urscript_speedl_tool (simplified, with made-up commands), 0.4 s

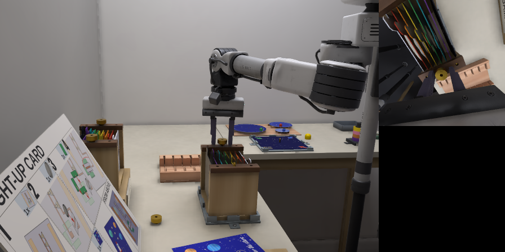R 95 291 1025, 0 100 0, -99 0 13, 35. Base. Camera 454, 0 24 97, 100 -1 0

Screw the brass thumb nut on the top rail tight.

speedl(in_tool([-0.001, -0.001, -0.002, 0.01, -0.01, -2.09]), a=5)
rq_move(173)
set_base([0.000, 0.000, 0.000])
